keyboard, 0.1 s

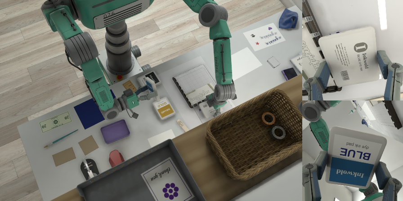R 51 1188 568, 88 2 48, -37 65 66, 83. L 365 1328 543, -3 100 5, 42 6 -90, 82. Base. Camera 1368, 4 92 40, 100 -4 0

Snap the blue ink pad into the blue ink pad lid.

R> x12 L> a3 r14 k2 e1 j2 x11
